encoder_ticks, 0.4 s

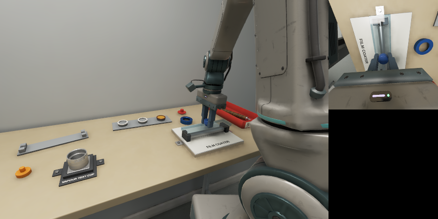R joints 50 12 -41 126 11 46 -122, 79 -369 68, 0 1 -100, 40 -92 0, 26. Torso joints 492. Base. Camera 251 164 339, -1 -92 -38, -100 0 2
2612,2180,1579,3482,2173,2573,665,26,492,0,0,2048

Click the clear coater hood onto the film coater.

2619,2191,1584,3488,2185,2558,654,0,492,0,0,2048
